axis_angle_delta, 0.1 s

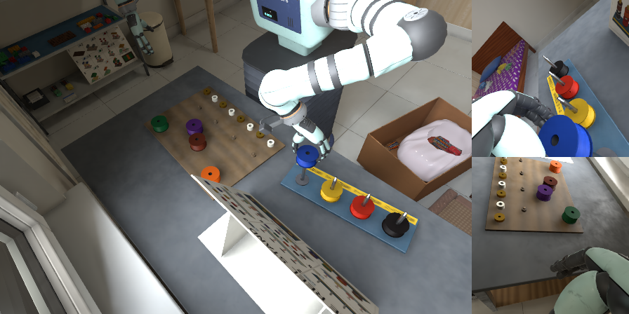R 423 -366 901, -45 -3 -89, 64 69 -34, 81, tips 13 -10 103, 18 89 104, 3 90 105. L 441 381 877, 0 0 -100, 37 -93 0, 49, tips 12 -8 105, 20 -70 105, 6 -69 105. Base. Camera 873 617 1500, -38 -47 -80, -72 70 -7

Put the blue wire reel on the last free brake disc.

right position: 0.0 0.0 0.0; thumb: 0.0 0.0 0.0; index: 0.0 0.0 0.0; middle: 0.0 0.0 0.0
left position: 0.1 0.0 -0.3; gripper: 3.4; thumb: 0.2 -1.4 -0.1; index: 0.0 0.7 0.0; middle: 0.0 0.7 -0.1
base: 0.0 0.0 0.0
